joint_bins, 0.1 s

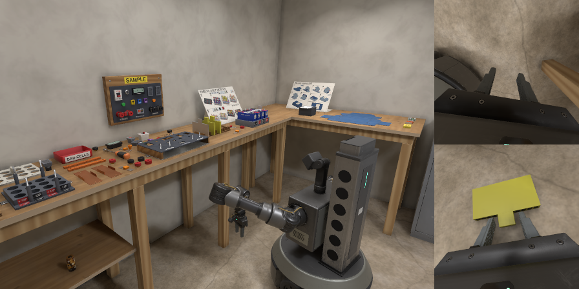R joints 62 59 -120 65 5 32 -116, 532 -466 18, 42 57 -71, 81 -59 0, 51. L joints 117 41 -123 134 -66 5 77, 401 281 272, 0 0 -100, 98 -18 0, 46. Torso joints 43. Base. Camera -611 1297 1321, 74 -61 -30, -64 -77 0

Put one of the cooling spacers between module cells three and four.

128 128 128 128 128 128 128 26 128 128 128 128 128 128 128 106 128 128 128 128
